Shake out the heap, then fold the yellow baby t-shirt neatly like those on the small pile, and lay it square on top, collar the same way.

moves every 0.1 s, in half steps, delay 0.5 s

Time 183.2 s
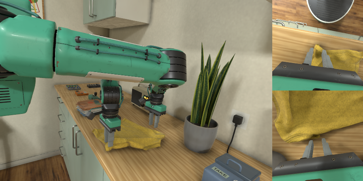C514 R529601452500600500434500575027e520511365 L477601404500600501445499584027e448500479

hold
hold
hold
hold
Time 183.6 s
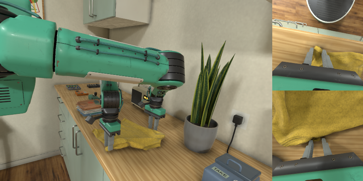C514 R529606452500600500434500575027e520513367 L477605404500600501445499584027e448503478

R498500499 L497502501
R498502499
R497504501 L498504499
R497504501 L498504499
R498504499
R498504499 L497502501
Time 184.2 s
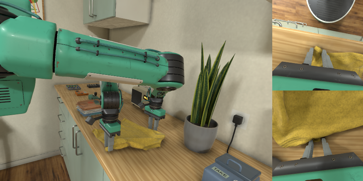C514 R529606452500600500434500575027e520513367 L477606404500600501445499584027e448503478

R498504499 L498502499
R498504499 L498502499
R498504499
R497504498
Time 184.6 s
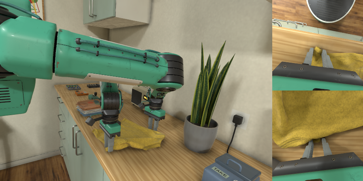C514 R529607452500600500434500575027e519514367 L477607404500600501445499584027e448504478

hold
R498504499
hold
hold
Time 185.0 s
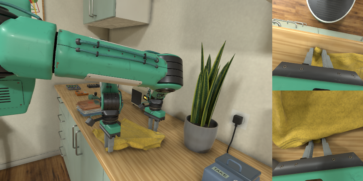C514 R529608452500600500434500575027e519515367 L477607404500600501445499584027e448504478

R498504499500500500493 L497502501500500500492
hold
L497502498
hold
R496504500500500500492 L498502499497500501494
hold
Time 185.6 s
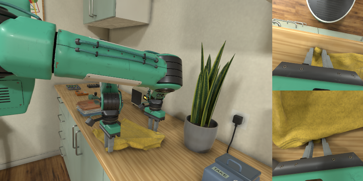C514 R529609452500600500434500575027e519515367 L477607404500600501445499584027e448504478

R496502500502500501494 L498504499500500500493
R496502500502500501494 L498504499500500500493
R497504498500500500495 L498502499
hold
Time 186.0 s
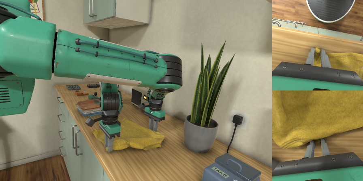C514 R529609452500600499434501575013e519515367 L477607404500600501445499584014e448504478

hold
L498502499
hold
hold
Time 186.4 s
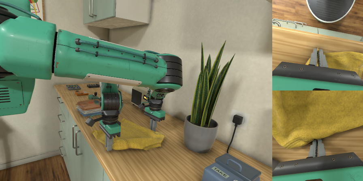C514 R529608452500600500434500575003e519515367 L477607404500600501445499583005e448504478

hold
hold
hold
hold
L498504499
hold
L498502499
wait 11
L498504499
hold
L498502499
hold
hold
hold
hold
hold
L498504499
hold
L498502499
hold
hold
hold
hold
hold
L498504499
hold
L498502499
hold
hold
hold
hold
hold
L498504499
hold
L498502499
hold
hold
R498502499 L498498499
R500500500502500501500 L498494496
R502496501 L499488494
R503490502 L498480492498502499500
R505484503 L499478490
R507480504 L499478490
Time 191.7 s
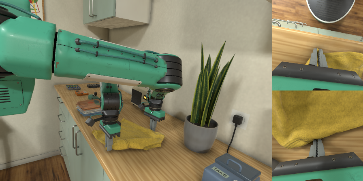C514 R529609452500600499434501575002e519515368 L477607404500600501445499584005e448504478

R508478505 L500480486
R510478504 L502482482
R510478504 L504486479
R511476502 L505486477
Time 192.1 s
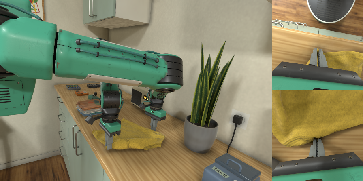C514 R530607453500600500434500575002e519515367 L477604403500600500446500584005e448503478

R512474500 L506486475
R514474500 L506488475
R513476499 L506492475e512500481
R510478499 L505494477e510500480
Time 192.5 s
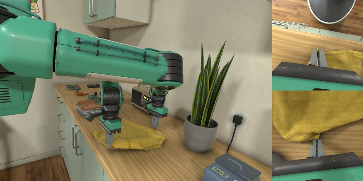C514 R532603454500600500434500575002e519513368 L477600400500600500446500584005e449501477

R508482498 L505496482e509502486
R506488499 L504498486e504504490
Le502504497
R499496502
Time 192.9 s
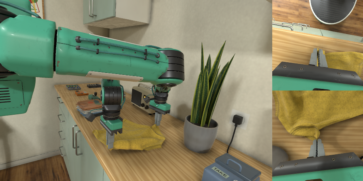C514 R535598454500600500434500575002e519511367 L479598395500600500446500584005e451501473

hold
hold
hold
R497498498
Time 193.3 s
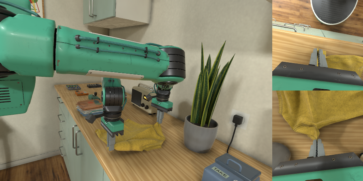C514 R537596454500600500434500575002e520509367 L481598391500600500446500584005e452501470

hold
hold
R498494499501500498500 L498500499
R501488498503500495500 L501500498
R505480496504500493500 L504502498
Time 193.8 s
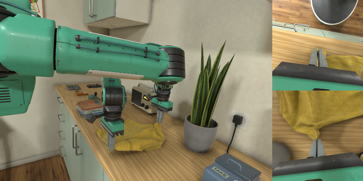C514 R537595454500600500434500575002e520509367 L481598391500600500446500584005e453501469

R506474494505498492500 L505502496500498500500
R510468495506500490500 L507504497
R510466495506500490500 L507504497
R510464495506500490500 L507504497
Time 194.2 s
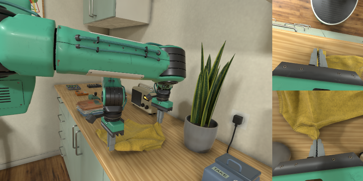C514 R537595454500600501434500575002e520509367 L481598391500600500446500584005e453501469

R512464493508500488500 L509504496
R509468494508500488500 L508504498
R506472494505500492500 L507502497
R505478496504500493500 L504502498
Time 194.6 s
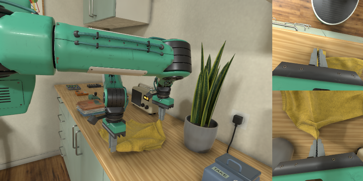C514 R540590453507600505434501575002e522504363 L483599391500600500445500583005e453502469

R503482499503500495500
hold
R498496499
hold
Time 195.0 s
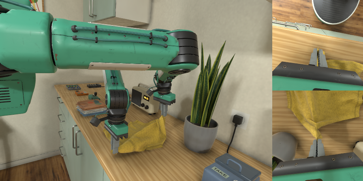C514 R542583452515598510434502575002e524499358 L485600390500600500445500584005e453503467

hold
hold
hold
hold
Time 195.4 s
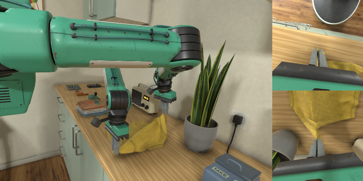C514 R543580451517598512434502575002e524497356 L485600390500600500445500584005e454504467

hold
Le492532516
Re497500508 Le483568527
Le477588528
Le474590522
Le472590518
Le470590510
L498500499e470588502
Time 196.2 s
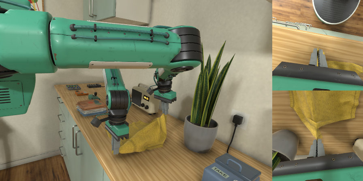C514 R543581451517598512434502575002e525497356 L485600390500600500445500584005e453506468

Le469586497
Le468582491
R497496501495500497500 Le477556492
R497496501490502494500
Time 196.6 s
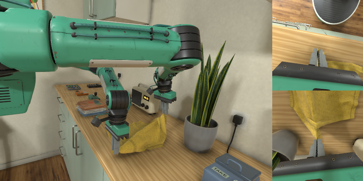C514 R543580451517598512434502575002e524496356 L485600390500600500445500584005e448524473

R497498501483502489500
R497498501477502488500
R497498501472504485500
R498498499470504483500
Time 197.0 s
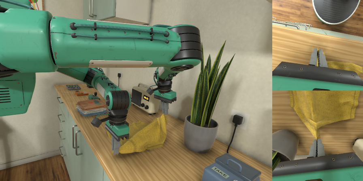C514 R543580451517598512434503575002e524496356 L485600390500600500445500584005e442542472

R498500499470504483500
R498500499473504483500
R498500499475504484500
R498498499476502485500
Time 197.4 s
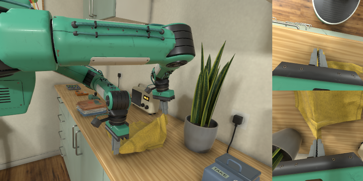C514 R543580451524597498436518575002e522495363 L485600390500600500445500584005e440545472

R498500499479502489500
R498500499482502491500
R498502499486502491500
R497502498490502494500
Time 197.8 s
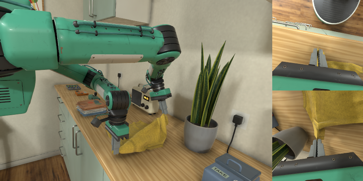C514 R543581451536591478441540571002e515495376 L485600390500600500445500584005e441544472

R497502498493500496500
R498504499495500497500
R494514501 L499500502
R490528505
